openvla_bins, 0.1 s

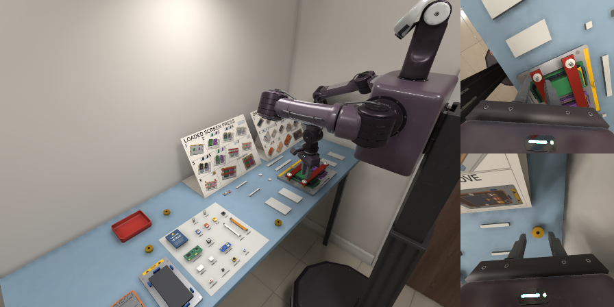R 563 -129 1622, 1 86 51, 70 -37 61, 46. L 358 100 1160, 1 86 51, -26 -49 83, 29. Base. Camera 774, -1 -86 -51

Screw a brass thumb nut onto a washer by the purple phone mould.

128 134 132 128 128 128 106 128 128 128 128 128 128 68 128 128 128
